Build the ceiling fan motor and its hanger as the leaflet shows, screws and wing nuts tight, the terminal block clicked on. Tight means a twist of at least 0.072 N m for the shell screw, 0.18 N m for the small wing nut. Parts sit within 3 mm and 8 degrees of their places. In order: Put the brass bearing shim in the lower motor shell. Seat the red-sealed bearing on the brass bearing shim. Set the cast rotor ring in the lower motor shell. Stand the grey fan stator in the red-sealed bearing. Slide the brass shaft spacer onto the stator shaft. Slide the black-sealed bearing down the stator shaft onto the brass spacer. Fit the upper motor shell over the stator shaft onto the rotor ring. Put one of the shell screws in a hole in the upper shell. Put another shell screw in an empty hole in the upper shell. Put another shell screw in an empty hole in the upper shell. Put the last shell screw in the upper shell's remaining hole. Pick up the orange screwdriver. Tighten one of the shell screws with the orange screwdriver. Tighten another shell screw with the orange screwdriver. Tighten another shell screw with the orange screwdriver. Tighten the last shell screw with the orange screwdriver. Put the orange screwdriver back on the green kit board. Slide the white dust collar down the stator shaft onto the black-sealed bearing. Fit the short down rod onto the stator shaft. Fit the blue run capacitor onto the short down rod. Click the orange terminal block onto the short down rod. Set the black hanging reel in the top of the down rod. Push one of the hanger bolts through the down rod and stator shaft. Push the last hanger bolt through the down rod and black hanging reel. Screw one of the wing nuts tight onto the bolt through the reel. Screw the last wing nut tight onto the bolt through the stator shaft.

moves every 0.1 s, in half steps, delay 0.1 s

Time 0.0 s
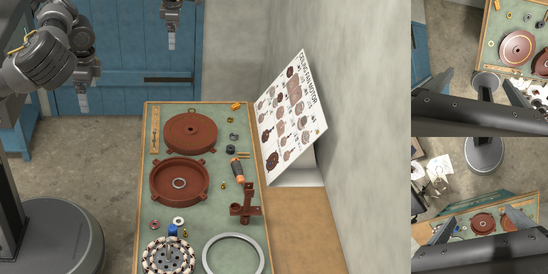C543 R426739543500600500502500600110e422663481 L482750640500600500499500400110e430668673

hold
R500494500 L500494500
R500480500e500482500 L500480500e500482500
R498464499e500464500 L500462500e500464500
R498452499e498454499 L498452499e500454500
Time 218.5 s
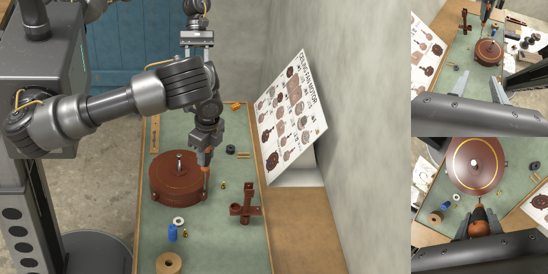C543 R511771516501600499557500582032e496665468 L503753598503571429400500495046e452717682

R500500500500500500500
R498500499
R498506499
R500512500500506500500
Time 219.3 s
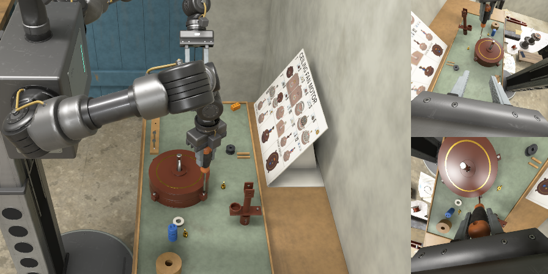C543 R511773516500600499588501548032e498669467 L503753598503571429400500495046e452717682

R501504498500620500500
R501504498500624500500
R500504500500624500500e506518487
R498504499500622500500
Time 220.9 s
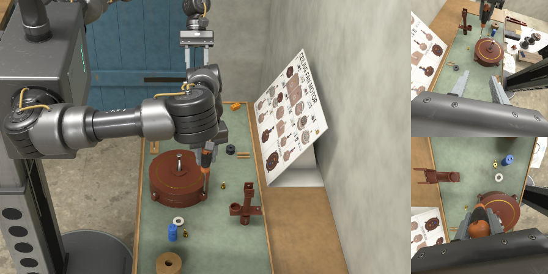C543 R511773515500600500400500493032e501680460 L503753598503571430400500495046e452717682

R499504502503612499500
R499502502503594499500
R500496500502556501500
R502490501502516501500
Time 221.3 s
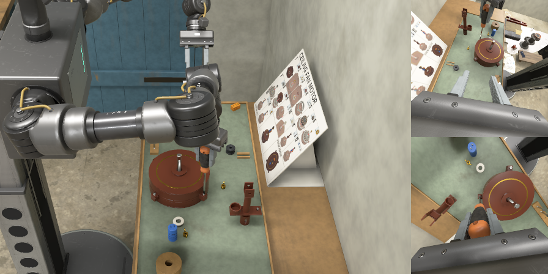C543 R511773515501600500417501555032e501683460 L503753598503571430400500495046e452717682

R499490502502466501500
R498494499502426501500
R498498499500400500500
R500500500501386498500
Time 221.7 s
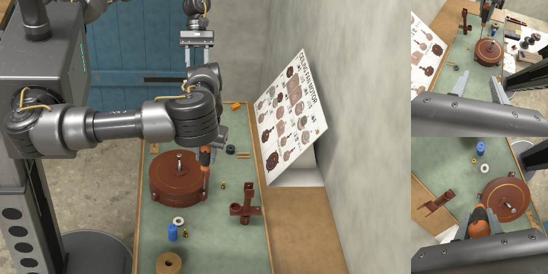C543 R511772516500600501401500513032e501681459 L503753598503571429400500495046e452717682

R500500500500380500500
R500498500500380500500e495480509
R500498500500380500500
R500500500500378500500e495478509
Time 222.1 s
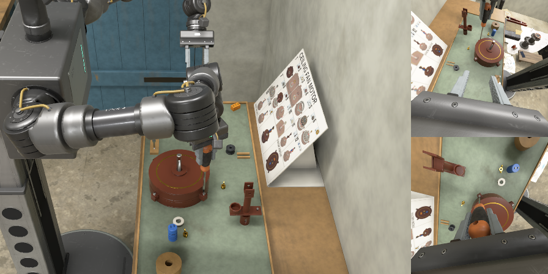C543 R511772516499600501427500431032e500677460 L503753598503571430400500495046e452717682

R500500500500380500500
R500498500500380500500
R500498500502378501500e493476510
R498500499500378500500
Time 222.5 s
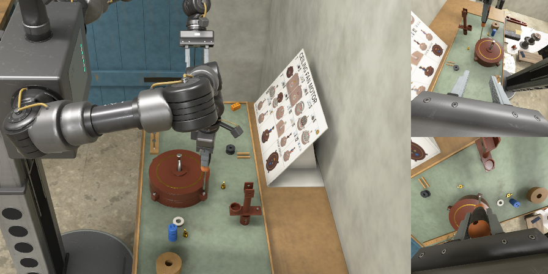C543 R511772516499600500508500400032e499673463 L503753598503571430400500495046e452717682

R498498499500378500500
R500498500500380500500
R500500500502378501500e492478512
R501500498502380501500
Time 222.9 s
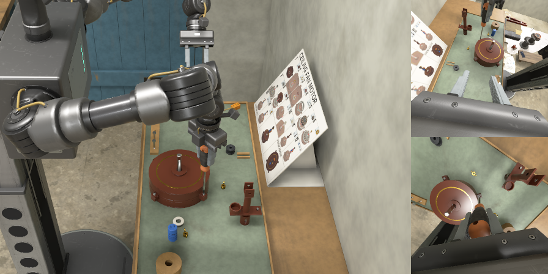C543 R511772516499600499583500444032e498669466 L503753598503571429400500495046e452717682

R500498500500378500500
R500498500500378500500
R498500499500378500500
R498500499500380500500e497494501
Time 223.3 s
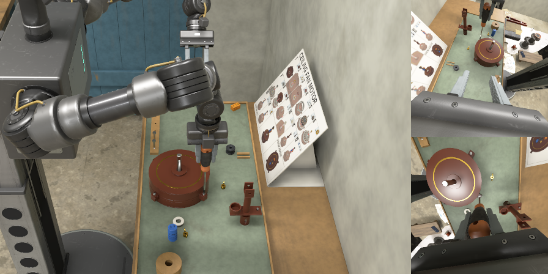C543 R511772516500600499596500529032e496665468 L503753598503571429400500495046e452717682

R500500500500390500500
R501500498500408500500
R501498498500444500500
R498498499500478500500
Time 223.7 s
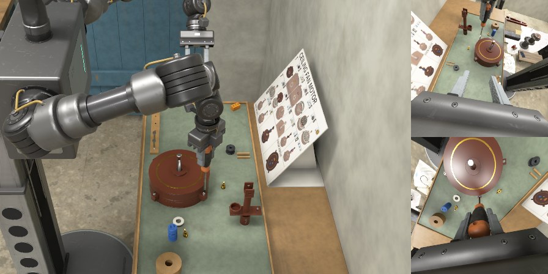C543 R511772516501600499558500581032e496664469 L503753598503571430400500495046e452717682

hold
hold
R500506500
R500512500500506500500
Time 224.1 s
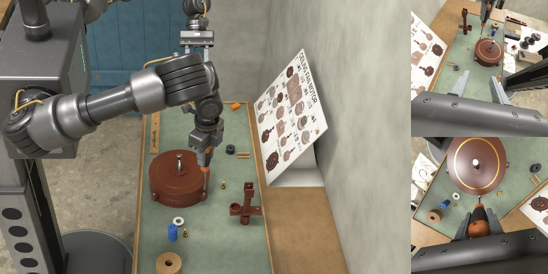C543 R511772516501600499557500582032e496664469 L503753598503571429400500495046e452717682

R500510500500538500500
R502504501500574500500
R500502500500600500500
R501504498501616498500e508518488
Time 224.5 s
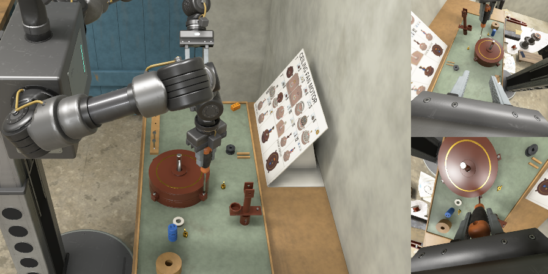C543 R511773516500600499588501548032e497667468 L503753598503571429400500495046e452717682

R501504498501622498500
R501504498500624500500
R500504500500622500500
R500504500500622500500e506522487
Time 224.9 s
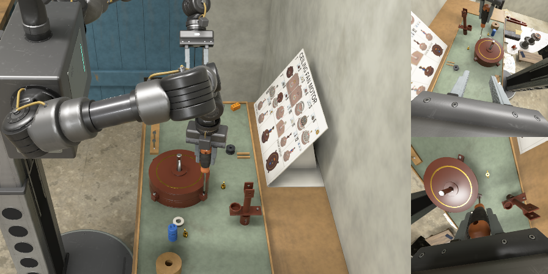C543 R511773516500600499592500461032e499672465 L503753598503571429400500495046e452717682

R500504500500622500500
R498504499500622500500
R498504499502622501500e506522487
R498504499502622501500
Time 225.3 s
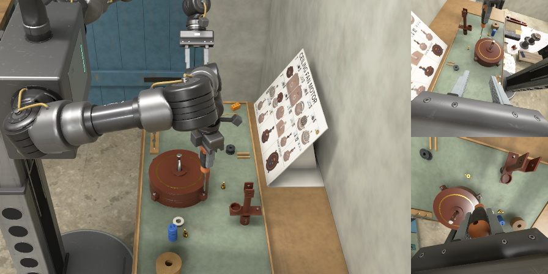C543 R511773516500600500528500404032e500676462 L503753598503571429400500495046e452717682

R498504499502622501500
R500504500501624503500
R499504502501622503500e505522491
R499504502502622501500
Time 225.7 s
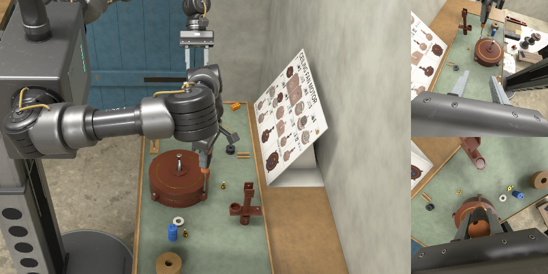C543 R511773515500600500442500418032e501680460 L503753598503571430400500495046e452717682

R497504501502622501500e500504500
R499504502502620501500e499498497
R499504502502620501500
R499504502502620501500e500500500
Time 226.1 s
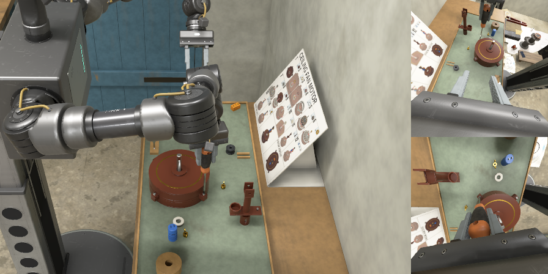C543 R511773515500600500400500493032e501681460 L503753598503571430400500495046e452717682

R499504502502612501500
R499502502503594499500e501502498
R499496502503556499500
R501490503502514501500
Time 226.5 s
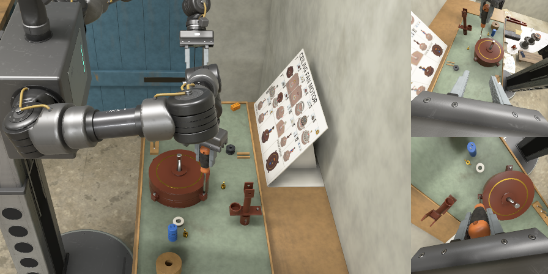C543 R511773515501600500417501556032e501681460 L503753598503571429400500495046e452717682

R501490503502466501500
R500494500502426501500
R498498499500400500500e495480503
R498500499501384498500
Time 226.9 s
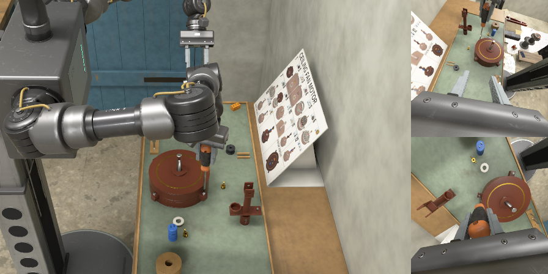C543 R511772516500600501401500513032e500678460 L503753598503571429400500495046e452717682

R500498500501380498500
R500498500500380500500
R500498500500378500500
R500500500500378500500
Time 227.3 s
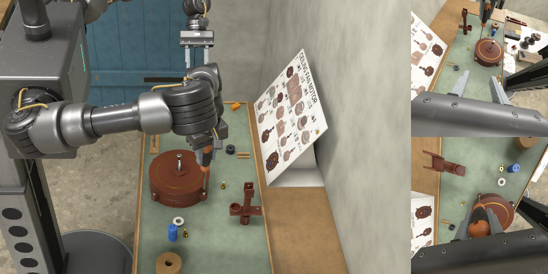C543 R511772516499600501427500431032e499675461 L503753598503571430400500495046e452717682

R500500500500380500500
R498500499501380498500
R498498499501380498500e493480515
R498498499500378500500
